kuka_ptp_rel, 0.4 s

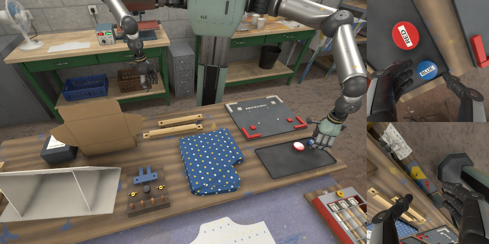R joints 107 67 -124 122 -63 2 -37, 416 -293 148, 0 17 -98, -100 0 0, 62, tips 0 -41 145, 23 39 147, 0 39 147, -23 39 147. L joints 84 58 -120 56 -60 16 87, 513 595 40, -3 0 -100, -100 9 3, 62, tips 0 40 145, 23 -39 147, 0 -39 146, -23 -39 146. Torso joints 863. Base. Camera 1203 132 717, -68 -20 -71, -27 96 -1

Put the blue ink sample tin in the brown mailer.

R: PTP_REL {A1 -0.01, A2 -0.08, A3 0.01, A4 -0.02, A5 0.00, A6 0.01, A7 0.06}
R: GRIP(61.6)
L: PTP_REL {A1 -2.82, A2 -1.64, A3 0.25, A4 -2.73, A5 2.01, A6 1.00, A7 -0.06}
L: GRIP(61.5)
